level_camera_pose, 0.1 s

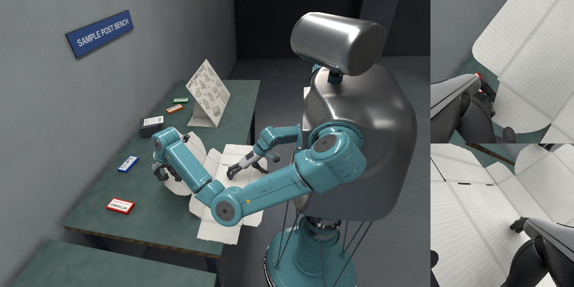R 70 804 775, 3 100 0, -100 3 -10, 96, tips 15 -37 106, 21 129 107, 5 134 106. L -230 652 631, 27 95 -13, 87 -30 -40, 30, tips 16 -16 107, 16 -78 107, 6 -43 74. Base. Camera 1604, -6 61 79, 99 10 0
R517701444503600500400503490096t500500500i500500500m500500500 L442663408527595487587470460030t500500500i500500500m500500500 B500500500

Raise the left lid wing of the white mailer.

R519704444509600501401509491096t501501500m496483509 L452656405529594483581467452029t501500500i500502499
